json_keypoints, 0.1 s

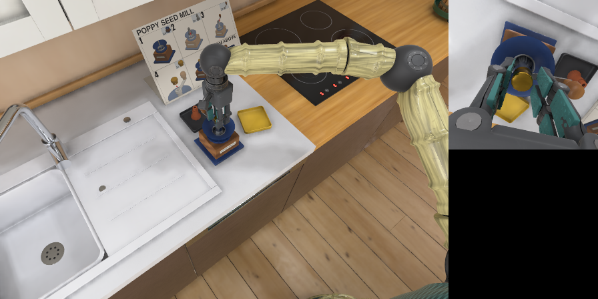R 865 -205 159, -1 0 -100, 98 -20 -1, 36. Camera 469 263 908, 34 -43 -84, -78 -62 0
{"arm": {"points": [866.1, -204.1, 278.9, 837.4, -199.1, 159.2, 892.1, -210.1, 158.7]}}

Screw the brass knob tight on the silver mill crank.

{"arm": {"points": [866.4, -204.2, 278.5, 837.6, -211.5, 159.0, 891.6, -197.5, 158.1]}}
